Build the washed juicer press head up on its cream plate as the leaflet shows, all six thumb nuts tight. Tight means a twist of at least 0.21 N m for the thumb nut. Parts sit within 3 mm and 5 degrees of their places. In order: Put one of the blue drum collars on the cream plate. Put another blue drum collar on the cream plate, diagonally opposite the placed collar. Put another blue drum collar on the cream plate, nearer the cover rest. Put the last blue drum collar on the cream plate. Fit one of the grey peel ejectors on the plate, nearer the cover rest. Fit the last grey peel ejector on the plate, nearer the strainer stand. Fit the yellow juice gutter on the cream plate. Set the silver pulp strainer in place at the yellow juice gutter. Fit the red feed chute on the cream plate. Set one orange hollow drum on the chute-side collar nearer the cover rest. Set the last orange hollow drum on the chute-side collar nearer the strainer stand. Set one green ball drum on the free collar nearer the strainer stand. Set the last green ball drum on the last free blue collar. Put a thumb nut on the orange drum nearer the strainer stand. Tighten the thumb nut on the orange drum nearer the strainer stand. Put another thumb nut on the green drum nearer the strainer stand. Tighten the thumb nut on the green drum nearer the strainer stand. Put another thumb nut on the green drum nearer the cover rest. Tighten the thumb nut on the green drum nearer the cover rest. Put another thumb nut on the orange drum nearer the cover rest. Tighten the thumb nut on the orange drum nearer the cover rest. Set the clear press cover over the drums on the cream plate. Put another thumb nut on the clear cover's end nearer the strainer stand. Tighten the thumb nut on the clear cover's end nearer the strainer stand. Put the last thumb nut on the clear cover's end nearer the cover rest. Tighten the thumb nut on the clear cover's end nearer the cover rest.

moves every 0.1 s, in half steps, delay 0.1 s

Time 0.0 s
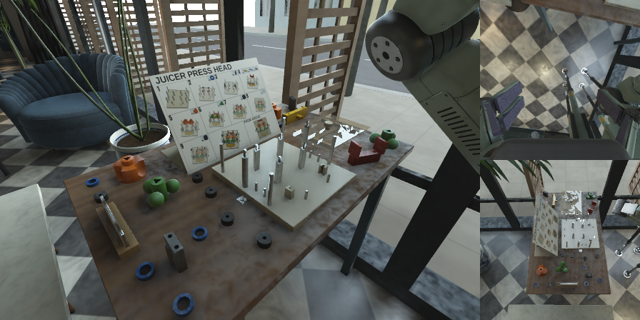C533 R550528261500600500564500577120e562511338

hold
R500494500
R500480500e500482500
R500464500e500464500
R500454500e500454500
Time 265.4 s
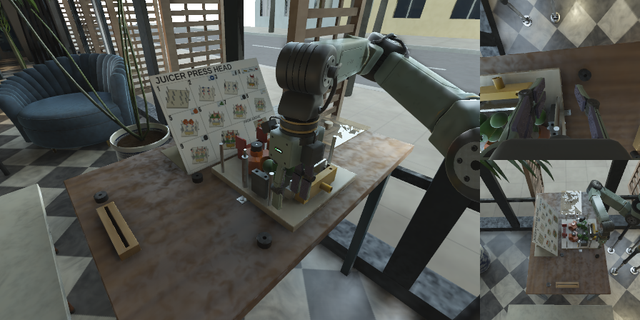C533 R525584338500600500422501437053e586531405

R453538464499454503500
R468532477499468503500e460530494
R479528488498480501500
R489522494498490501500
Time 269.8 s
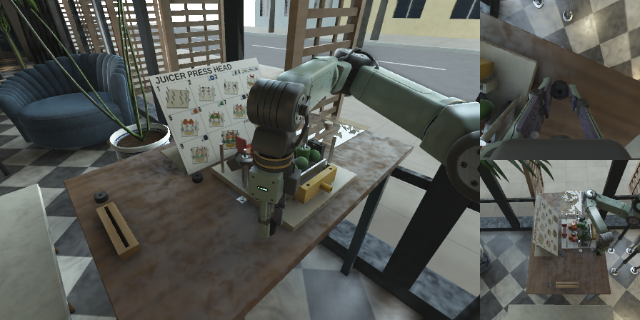C533 R517593332500600500458500409029e572537403

R564464552500428500500e592502517
R560468554501426497500e599486514
R559470557501426497500e605476504
R554470561501424497500e611468497
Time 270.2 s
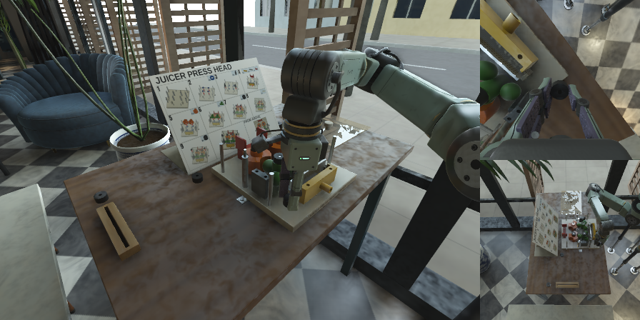C533 R530585342499600500507500400029e592538407

R547472564501426497500e602480493
R539476566500428500500e594486485
R533478566500428500500e588484482
R526478567502430499500e574478479
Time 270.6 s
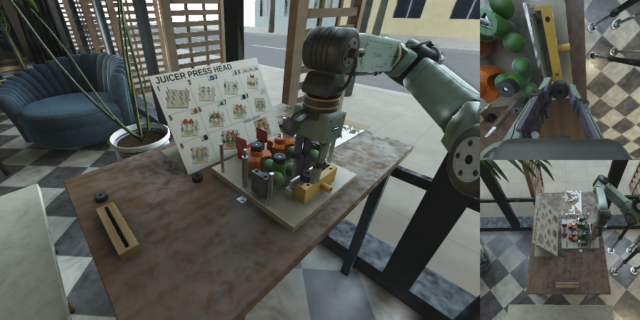C533 R540579356499600500559500419029e615534405

R522482567501432497500e563468475
R516486563501438497500e550476479
R510488559500444500500e536486483
R506490557501450502500e529492487
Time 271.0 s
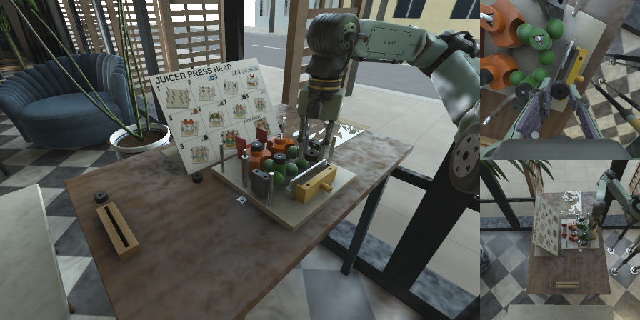C533 R545574370500600499591500458029e629529400

R504490553503452501500e519502493
R505492548502456499500e516490491
R502496543500460500500e509488491
R501498537500466500500e504502498
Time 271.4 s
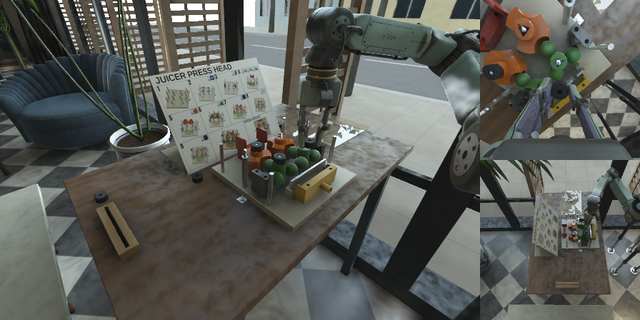C533 R546572382500600500600500492029e634528398

R501502535502470499500e503512503
R500506529502476499500e505498497
R501508522500480500500e509482491
R500510515500488500500e508488494
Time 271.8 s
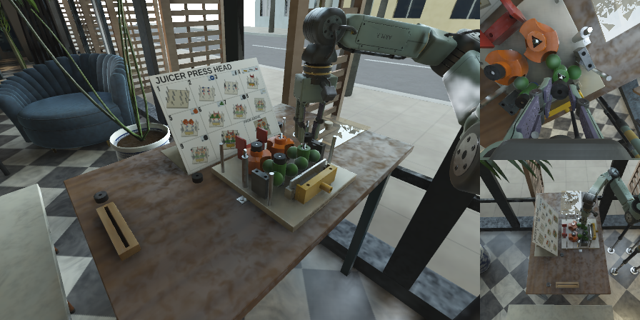C533 R547573389500600499599500515029e635528398

R500512509501494502500
R499512503
R500508500
hold
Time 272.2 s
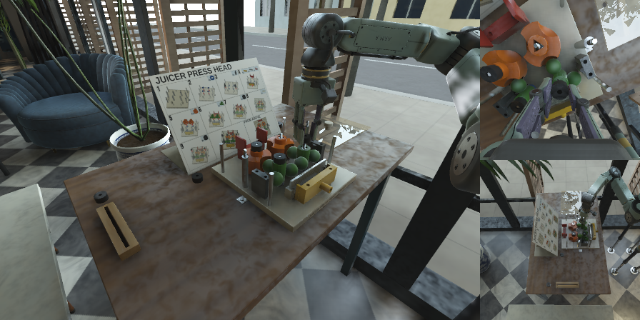C533 R547575392500600500598501521029e636527397

hold
hold
R502504499
R502510499499500498500
R500514500
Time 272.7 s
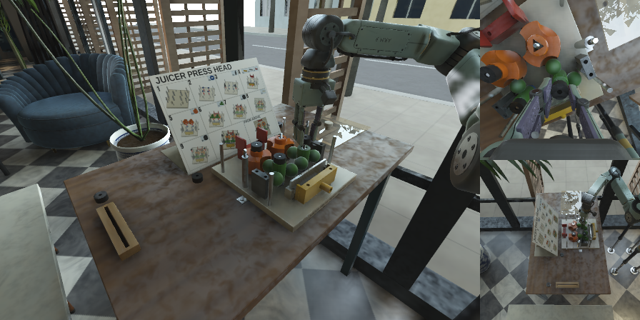C533 R547576392499600500598501521029e637528397

R500514500
R500514500
R500510500
R500506500
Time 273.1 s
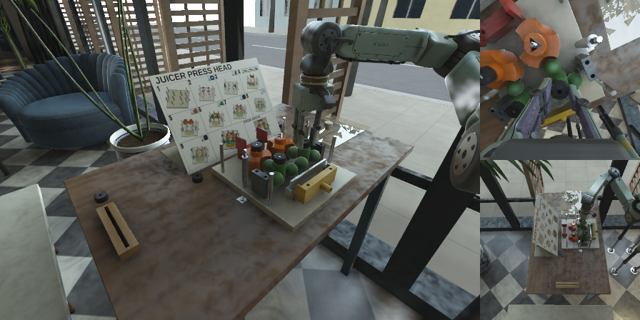C533 R547579392500600499598500521029e636529398

hold
hold
R500504500502516499500
R500504500502536499500
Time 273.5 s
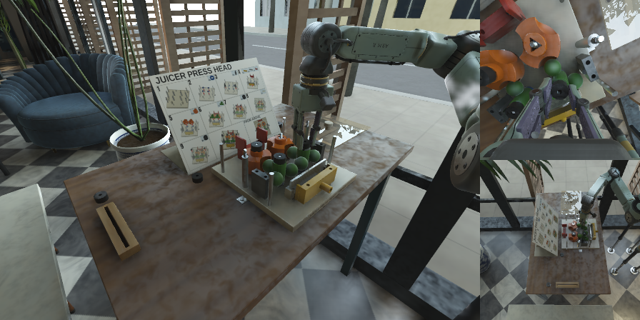C533 R547579391500600500598500520029e636529398

R500502500500564500500
R500502500500590500500
R500502500500602500500
R500502500500602500500e500476491
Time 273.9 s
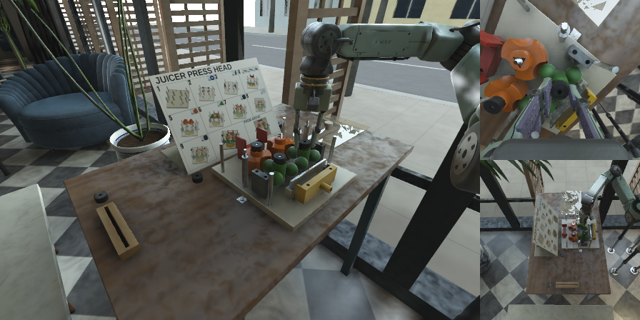C533 R547579391500600500595500467029e637524396

R500502500500604500500e500488496
R500502500500602500500e500490496
R501502502502604499500e500500500
R501502502502602499500e500500500
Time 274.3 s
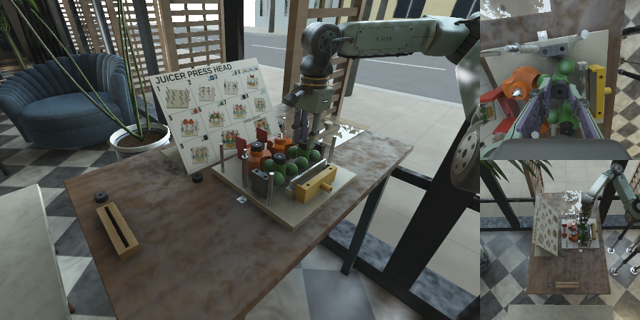C533 R547579391500600500544500410029e637520394

R501502502500602500500e496504502
R501502502500602500500e500500500
R500502500502600499500e499504503
R502502499502600499500
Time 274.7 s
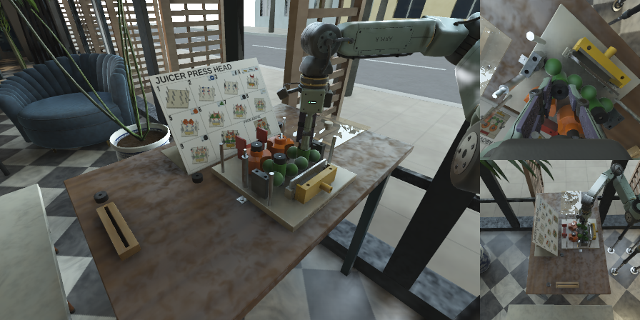C533 R547579391500600500470500405029e637520394

R503502501500604500500e500502500
R503502501500604500500e500502500
R502502499500602500500e500512504
R502502499500604500500e500500500
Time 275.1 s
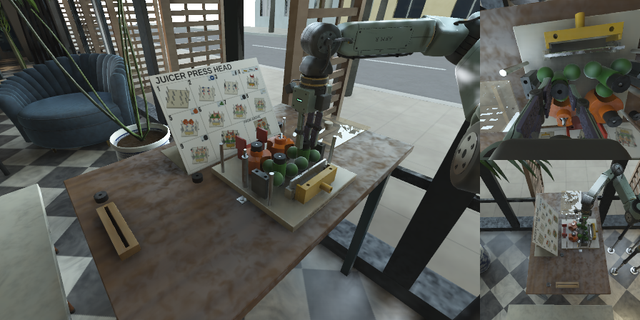C533 R546579392500600500412500452029e637520394

R502502499500602500500e497498499
R502502499500602500500e502500499
R502502499500602500500e499506503
R502502499500602500500e498502501
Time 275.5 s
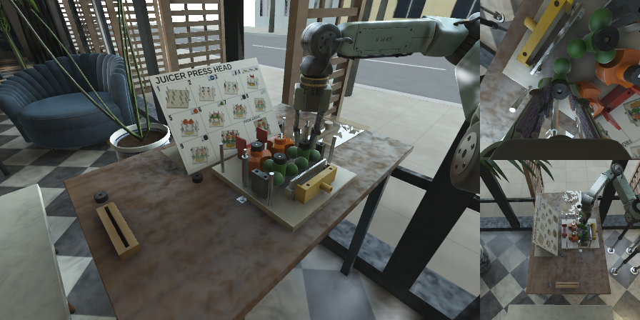C533 R547579392500600500404500527029e637520394

R502502499500602500500
R502502499500598500500
R502502499500574500500e499472487
R502502499500550500500
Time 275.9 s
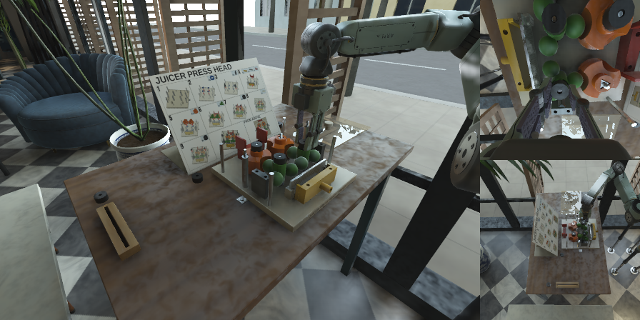C533 R547579392500600500446500584029e637516393

R502502499500526500500
hold
hold
R499502498500500500510
